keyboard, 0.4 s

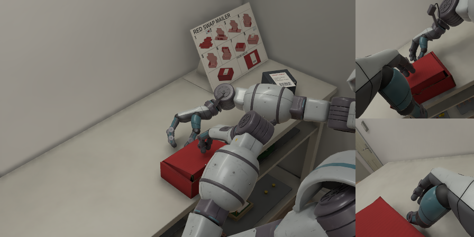R 9 1102 1311, -27 57 -77, -94 0 34, 31, tips 22 32 153, 30 83 155, 6 83 155. L 141 1031 1159, -7 99 8, 71 11 -70, 99, tips 21 2 153, 30 -118 155, 6 -118 155. Base. Camera 1154, 0 60 80, 100 0 0

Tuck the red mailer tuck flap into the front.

R> x1 thumb -1 1 0 L> d6 f29 s6
